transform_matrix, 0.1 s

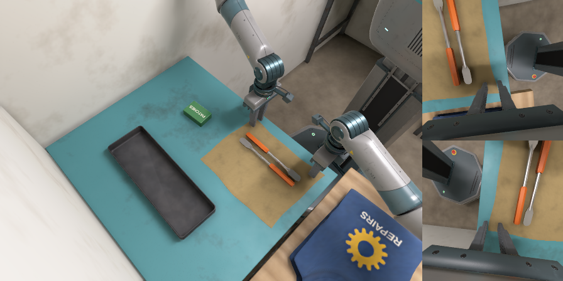R 457 -157 16, 0 0 -100, 98 21 0, 29. L 397 107 16, 0 0 -100, -98 -22 0, 29. Base. Camera 908 284 899, -26 -44 -86, -87 50 1
right matrix: -0.214 0.977 0.000 0.457 0.977 0.214 0.002 -0.157 0.002 0.001 -1.000 0.016; gripper: 0.029
left matrix: 0.216 -0.976 -0.001 0.397 -0.976 -0.216 0.001 0.107 -0.001 0.001 -1.000 0.016; gripper: 0.029
base: 0.000 0.000 0.000

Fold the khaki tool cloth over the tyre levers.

right matrix: -0.213 0.977 0.001 0.458 0.977 0.213 0.002 -0.157 0.002 0.001 -1.000 0.016
left matrix: 0.216 -0.976 0.000 0.397 -0.976 -0.216 0.001 0.108 -0.001 0.000 -1.000 0.016
